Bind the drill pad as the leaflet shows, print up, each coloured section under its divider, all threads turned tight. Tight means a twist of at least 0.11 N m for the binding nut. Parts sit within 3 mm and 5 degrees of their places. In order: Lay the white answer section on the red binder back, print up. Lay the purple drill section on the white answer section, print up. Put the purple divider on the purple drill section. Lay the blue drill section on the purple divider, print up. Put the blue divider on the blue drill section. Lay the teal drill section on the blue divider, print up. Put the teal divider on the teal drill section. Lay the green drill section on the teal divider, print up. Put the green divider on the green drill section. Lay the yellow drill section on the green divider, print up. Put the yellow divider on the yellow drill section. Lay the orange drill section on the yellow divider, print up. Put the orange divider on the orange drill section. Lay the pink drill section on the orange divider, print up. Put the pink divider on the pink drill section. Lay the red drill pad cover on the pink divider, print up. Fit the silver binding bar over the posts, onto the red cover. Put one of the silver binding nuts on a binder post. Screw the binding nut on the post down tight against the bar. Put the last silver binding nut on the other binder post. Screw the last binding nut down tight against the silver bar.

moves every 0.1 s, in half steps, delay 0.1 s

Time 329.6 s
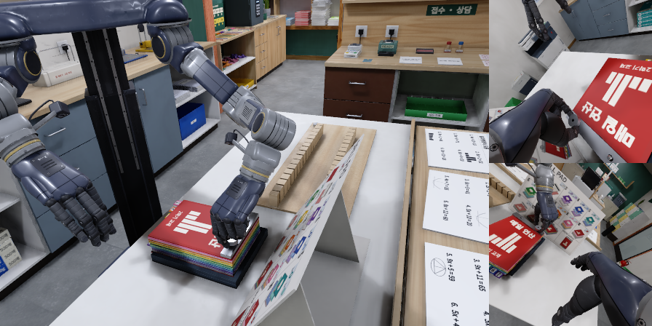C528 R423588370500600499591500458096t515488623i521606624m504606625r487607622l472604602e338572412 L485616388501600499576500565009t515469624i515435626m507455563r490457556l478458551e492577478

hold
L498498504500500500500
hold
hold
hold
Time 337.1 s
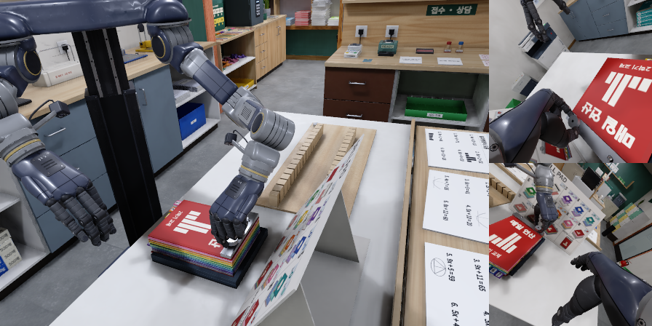C528 R423587370500600499591500458096t515488623i521606624m504606625r487607622l472604602e338572412 L485616388501600498574501567010t515471624i516436625m507455563r490457556l478458551e491578479

hold
L499498505503496501500t501490497i502513496
L500496507505490501500t500498500i500502500
L500498507504470502500t500501500i500499500
L500498507504448502500t500503500i500498500
L501500506503424501500t500504500i500498500
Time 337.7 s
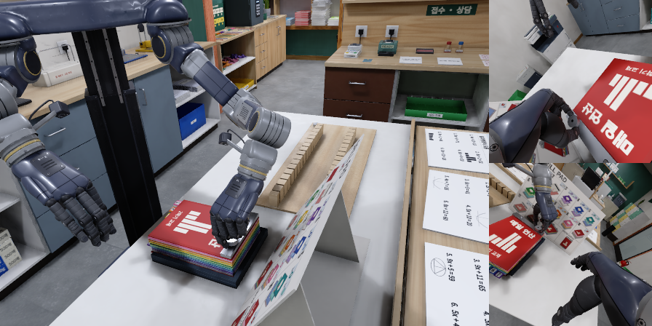C528 R423587370500600499591500458096t515488623i521606624m504606625r487607622l472604602e338572412 L485616389500600500558500581013t515472624i515433626m507455563r490457556l478458551e491582483

L502500503500406500500i500499499
L498500501498398501500
L498498501500396500500t501500500
L500498500500396500500i501502500e473516486
L498498501500396500500
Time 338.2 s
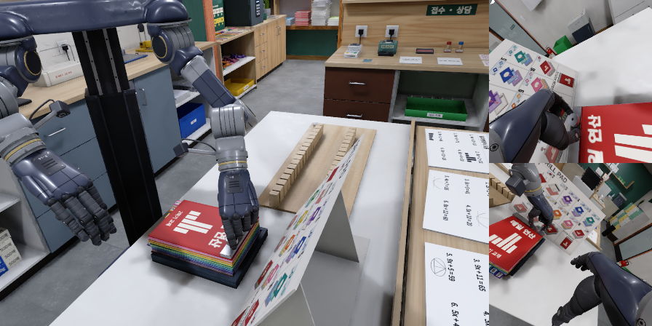C528 R423587370500600499591500459096t515488623i521606624m504606625r487607622l472604602e338572412 L485616389499600500470500595017t515475624i515431625m507455563r490457556l478458551e486591488

L498500501500396500500i500501500
L498498501502396499500
L498498501502396499500i500499500m500501504r500500503l500501501e463470425
L498498501502396499500t500501500i500499500m500502507r500501504l501502505
L499498503502396499500m499502508r500502507l500502504
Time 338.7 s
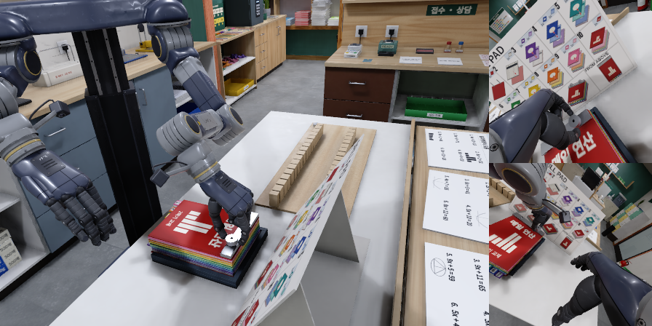C528 R423587370500600499591500458096t515488623i521606624m504606625r487607622l472604602e338572412 L486616389499600499404500529016t515475624i516431625m507456567r490457558l478459552e475587472

L497498502502396499500i499499500m499500506l501501506
L497498502502404499500m500500502r500502503
L498498504501416502500m500499501r500500502l500500502
L498498504501444502500m500500501r500500502l500500501
L498498504500476500500r500500501
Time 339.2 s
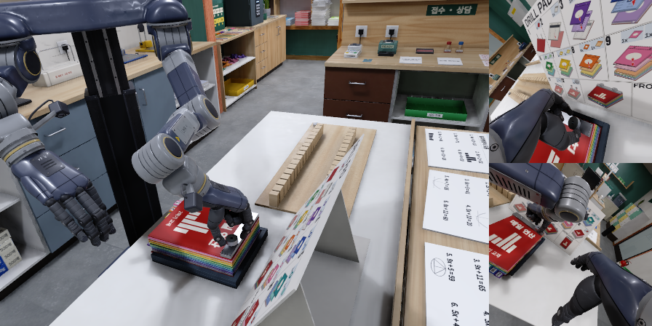C528 R423587370500600499591500458096t515488623i521606624m504606625r487607622l472604602e338572412 L485616389500600500412500452017t515476624i515430625m506457572r490459564l478461558e462572454

Lm500500501
Lr500500501l500500501
Li500501500m500500502
Lt500496500i500505500
hold
Lt500499500i500505500m500499500
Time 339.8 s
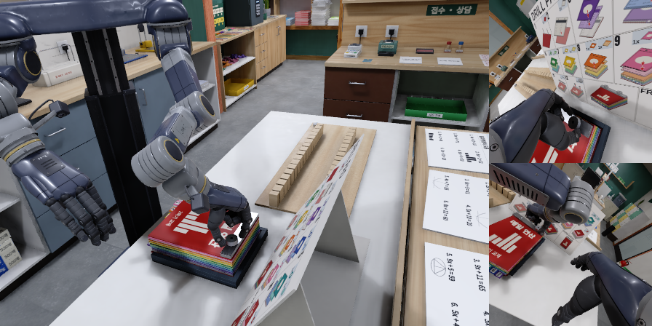C528 R423587370500600499591500458096t515488623i521606624m504606625r487607622l472604602e338572412 L485616389500600500413500450015t515475624i515433625m506457574r490459566l478461559e461572454

L500498504t500502500i500505500
Li500505500
Lt500498500i500503499
Lt501490498i502508497m500500498r500500498l501500499
Lt501488498i502509497m500500497r500500497l501500497
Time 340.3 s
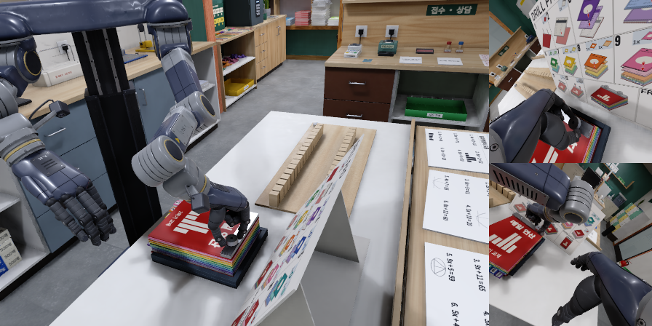C528 R423587370500600499591500458096t515488623i521606624m504606625r487607622l472604602e338572412 L485616389500600500413500450013t515475624i515438625m506456574r490459565l478461559e461572454

L499498503500516500500t500490498i501508498m500500497
L499498503500540500500m500500497r500500497l501500497e528530528
L501498502500568500500i501510497m500500497r500500497
L502500503500590500500t501491498m500500497l500500498
L499500503500600500500t501492498m500500497r500500497l500500498
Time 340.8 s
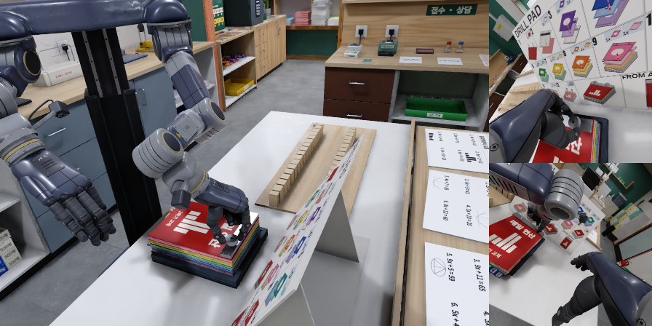C528 R423587370500600499591500458096t515488623i521606624m504606625r487607622l472604602e338572412 L485616389500600500400500495011t515473624i515438625m507456569r490460561l479460555e470582464

L499498503500602500500i501509497m500500497l500500498e552546576
L498498501500604500500t500490498i502511497m500500497r500499497l500499498
L497500502500604500500t499493498i501509497m500500497l500499498
L497498502500604500500t500491498i502512497m500500497e539518566
L495498503500604500500t500489497i503514495m500499498r499499499l500499499
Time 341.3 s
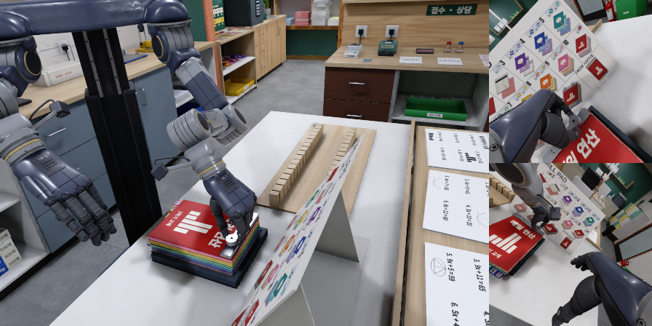C528 R423587370500600499591500458096t515488623i521606624m504606625r487607622l472604602e338572412 L485616389500600501439500580010t516472624i515436625m507456564r491459557l479459552e482591483

L496500505500604500500t500488497i503517494
L496500505499604503500t500487497i503520493r499499499l500499499
L496500505501604502500t501486496i503523492r500499499
L496498505501604502500i504522493
L496498505501600502500i504521493
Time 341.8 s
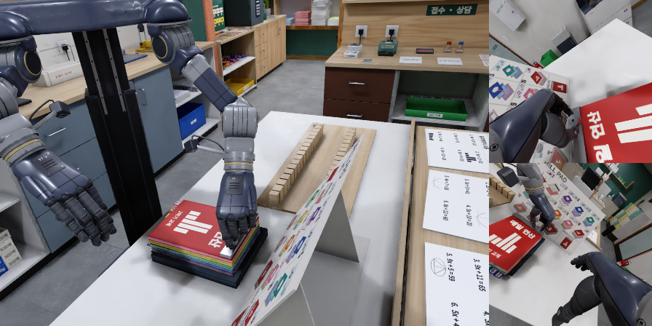C528 R423587370500600499591500458096t515488623i521606624m504606625r487607622l472604602e338572412 L485616389501600500532500595009t514470623i515435626m507455563r490458556l478458551e490586487

L497498506501596502500
L495498508502568503500i503522492
L495498508502530503500
hold
hold
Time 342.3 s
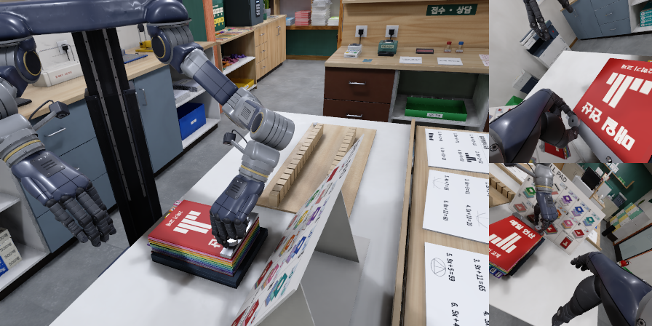C528 R423587370500600499591500458096t515488623i521606624m504606625r487607622l472604602e338572412 L485616389500600499573500569010t513470623i515436625m507455563r490457556l478458551e491579479

L498498504500500500500t505486496i504521493
hold
Li504522492
L499498505
hold
L498498508503498501500t501493498i501511497
L498498508504496502500t499500500i501500500
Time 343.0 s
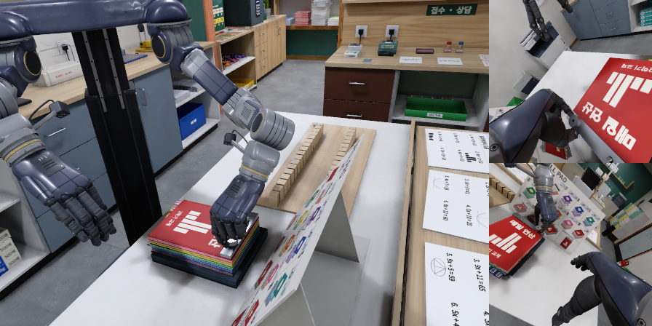C528 R423587370500600499591500458096t515488623i521606624m504606625r487607622l472604602e338572412 L485616388501600498573501569010t514471624i516436626m507455563r490457556l478458551e491579479

L499498510504482502500t500501500i500499500
L498498508503460501500t501503500i501498500
L499500505503436501500t501504500i500498500
L500502504503414501500t500502500
L499500503500402500500t500501500i500500499
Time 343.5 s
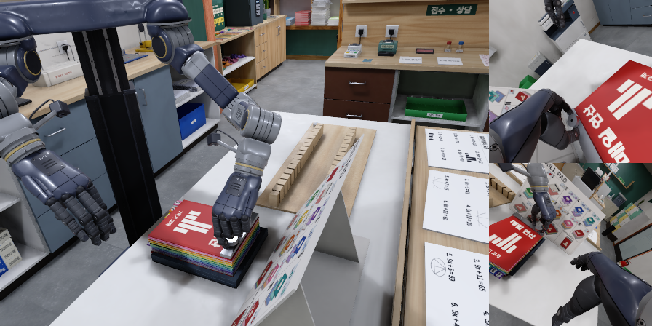C528 R423587370500600499591500458096t515488623i521606624m504606625r487607622l472604602e338572412 L485616390500600500535500594017t514474624i516430626m507455563r490457556l478458551e490586487

L498498501500398500500
L500498500500398500500
L500498500500398500500e474508476
L498500501500398500500
L498498501500396500500t501501500m500501505r500500503l500502504
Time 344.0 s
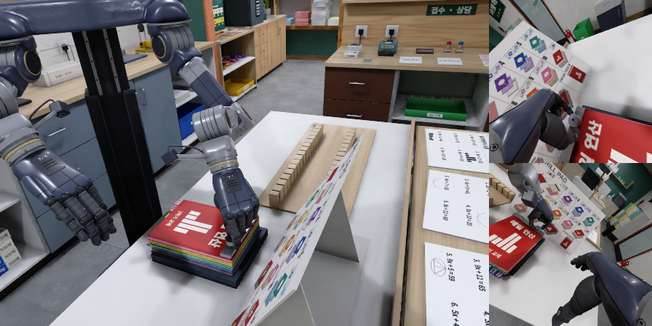C528 R423587370500600499591500459096t515488623i521606624m504606625r487607622l472604602e338572412 L485616389499600500444500583016t514474624i516431625m507455563r490457556l478458551e483592485

L498500501502396499500i499500500m500501506r500501504l500501503
L498498501502396499500m500500506r500502507l501502505e461464421
L499498503502396499500m499500506r500501504
L499498503503396501500m499501504r500499503l500500502
L498498504503400501500t500500501m500501503r500500502l500500502
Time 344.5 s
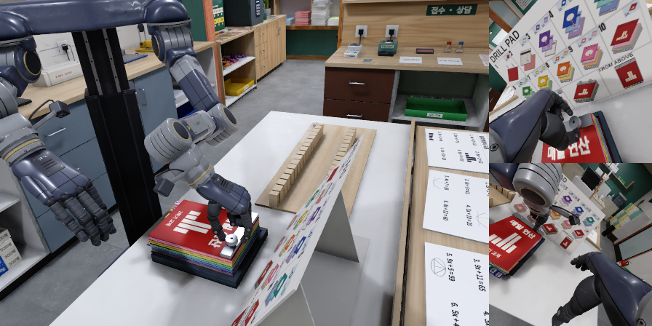C528 R423587370500600499591500458096t515488623i521606624m504606625r487607622l472604602e338572412 L486616389500600499400500501017t514476624i515431625m506456572r490459563l479461556e471584466

L498498504502408499500t501500501m500500502r500501503
L498498504500428500500
L498498504500464500500l500500502
L498498504500490500500
hold
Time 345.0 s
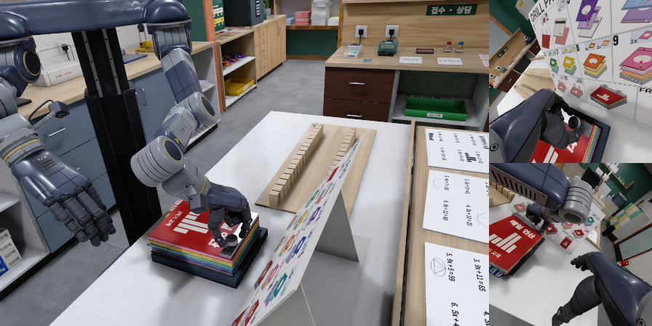C528 R423587370500600499591500458096t515488623i521606624m504606625r487607622l472604602e338572412 L485616389500600500413500451017t515476625i515431625m506457574r490460566l478461559e462572454

hold
Lt500494499i500504500l501500500
hold
Lt500497500i500504500
Lt500501500i500504500
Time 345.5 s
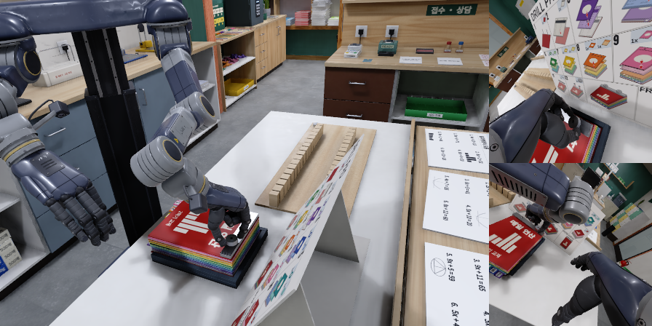C528 R423587370500600499591500458096t515488623i521606624m504606625r487607622l472604602e338572412 L485616389500600500413500451013t515473625i515435625m506456574r490460566l479461559e461572454

Lt500501500i500504500
Li500505500
Lt500494499i500503499
Lt501486497i502509497m500500498r500500498l500500498
Lt502479494i503516494m500500497r500500497
Lt502479493i503518493m500500497r500500497l501500497
L502498503500512500500t502479493m500500497r500500497
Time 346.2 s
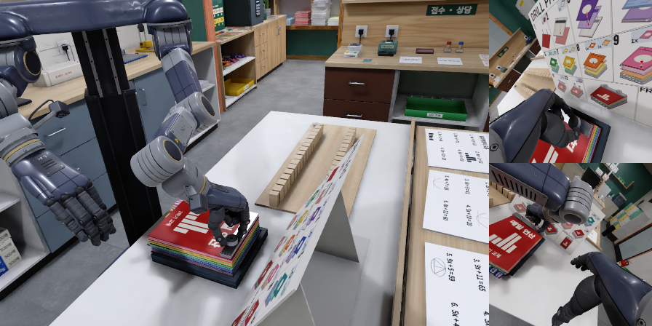C528 R423587370500600499591500458096t515488623i521606624m504606625r487607622l472604602e338572412 L485616389500600500413500451010t515472624i516438625m506456572r490460563l479461558e461572454

L502498503500534500500m500500497r500500497l501499498
L502498503500558500500m500500497r500500497l500500498e538544540
L502498503500582500500t501480494m500500497r500500497l500500498
L502498503500598500500
L499498503500602500500i503518494m500500497r500499497l500499498
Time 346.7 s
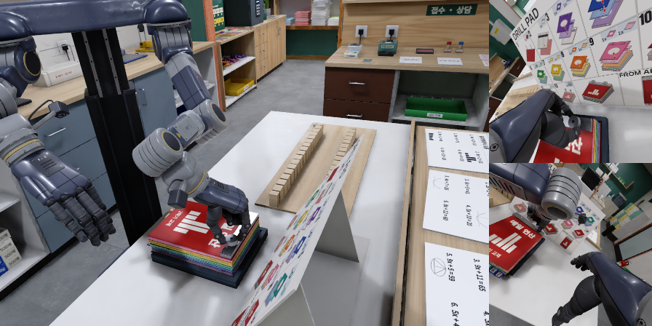C528 R423587370500600499591499458096t515488623i521606624m504606625r487607622l472604602e338572412 L485616389500600500400500500010t516472624i515438625m506456567r490460559l479460554e472585467

L499498503500604500500e549538576
L499498503500604500500m500500497l500499498
L499498503500604500500
L498500504498604501500i503520493m500499498r499499499l500499499e538510557
L499500505498604501500
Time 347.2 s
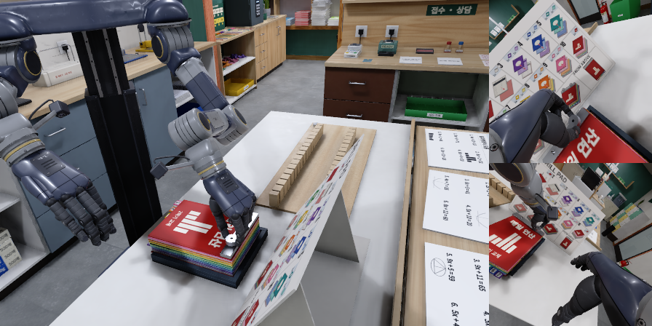C528 R423587370500600499591500458096t515488623i521606624m504606625r487607622l472604602e338572412 L485616389501600501443500582009t516470624i515436626m507456564r490459557l478459551e483592485

L499498505501604502500
L498500504501604502500t500483495r500498499
L498500504501604502500
L499498505499602503500
L499498505499598503500
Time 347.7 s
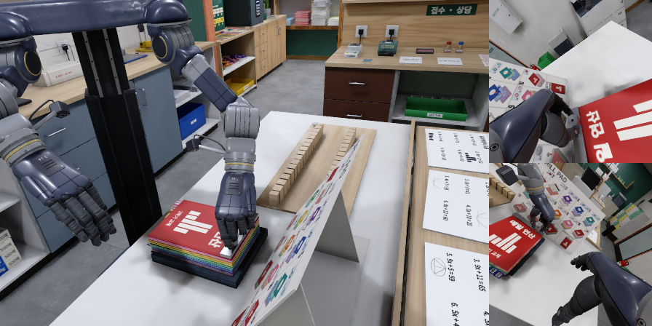C528 R423587370500600499591500458096t515488623i521606624m504606625r487607622l472604602e338572412 L485616389501600501535499594009t515469624i515435626m507455563r490457556l478458551e491585485

L499498505501576502500
L499498505501540502500
hold
hold
L499498503500500500500
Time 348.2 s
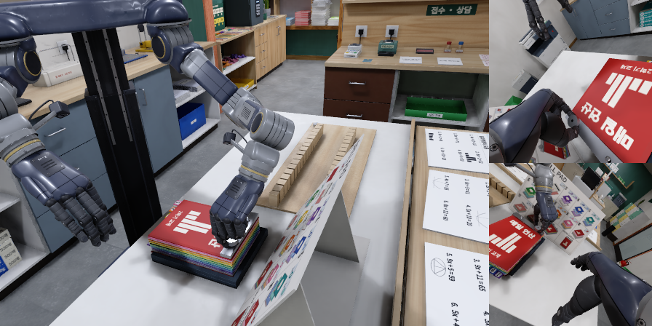C528 R423587370500600499591500458096t515488623i521606624m504606625r487607622l472604602e338572412 L485616389500600500573500569009t514469624i515435626m507455563r490457556l478458551e491579479

hold
Lt502484495i504523492
hold
L499498503500500500500
Li504521492
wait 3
